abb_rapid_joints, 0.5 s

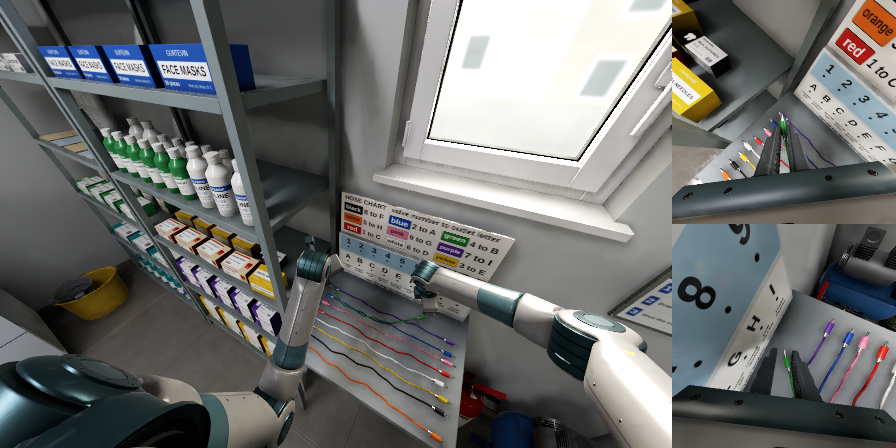R joints 66 14 -99 68 -129 75 -34, 707 -122 894, 25 -25 -94, -96 -21 -20, 26. L joints 13 -2 -2 123 -10 -103 43, 598 252 1040, 54 13 -83, 64 -70 31, 12. Torso joints 934. Base. Camera 137 32 1672, 73 29 -62, 37 -93 0
T_ROB_R: MoveAbsJ [65.8,13.7,-98.6,68.2,-128.7,75.0,-34.5], vmax, fine, tool0;
T_ROB_R: g_MoveTo 25.7;
T_ROB_L: MoveAbsJ [12.6,-2.2,-1.6,123.2,-10.1,-102.5,43.2], vmax, fine, tool0;
T_ROB_L: g_MoveTo 12.2;
Set_torso [933.7];
Set_base [0.0,0.0,0.0];

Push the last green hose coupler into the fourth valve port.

T_ROB_R: MoveAbsJ [65.0,8.1,-105.0,62.8,-129.8,73.6,-49.8], vmax, fine, tool0;
T_ROB_R: g_MoveTo 24.7;
T_ROB_L: g_MoveTo 0.0;
Set_base [0.1,0.0,0.0];
